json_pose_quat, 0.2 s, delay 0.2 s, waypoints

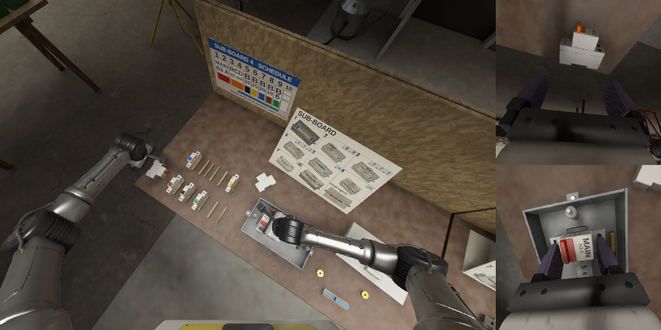R 282 -80 67, 21 35 -91, 85 -53 0, 56. L 533 433 118, 7 16 -99, -91 41 0, 94. Base. Head 0 69. Camera 216 0 891, 36 0 -93, 0 -100 0
{"right": {"position": [0.282, -0.080, 0.067], "rotation": [0.104, -0.854, -0.476, -0.183], "gripper": 0.056}, "left": {"position": [0.533, 0.433, 0.118], "rotation": [0.072, -0.540, 0.837, 0.047], "gripper": 0.094}, "base": [0.000, 0.000, 0.000], "head": [0.001, 1.202]}

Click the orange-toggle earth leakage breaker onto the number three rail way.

{"right": {"position": [0.282, -0.080, 0.101], "rotation": [0.102, -0.854, -0.477, -0.183]}, "left": {"position": [0.532, 0.434, 0.080], "rotation": [0.043, -0.539, 0.841, 0.027]}}
